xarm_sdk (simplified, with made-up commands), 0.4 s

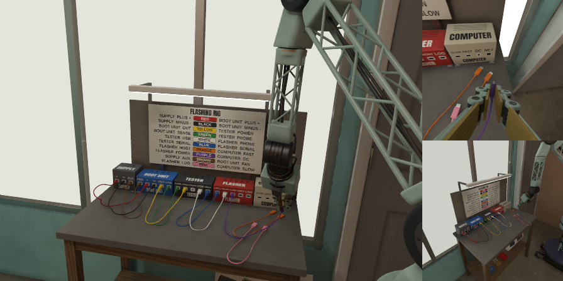R 290 -614 102, -14 -55 -82, -96 27 -2, 12. Camera 386 554 694, 16 -94 -28, -98 -18 4
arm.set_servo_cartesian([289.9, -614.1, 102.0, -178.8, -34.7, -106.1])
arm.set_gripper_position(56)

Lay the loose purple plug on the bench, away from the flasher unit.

arm.set_servo_cartesian([271.6, -580.8, 42.0, -179.8, -34.7, -108.5])
arm.set_gripper_position(0)
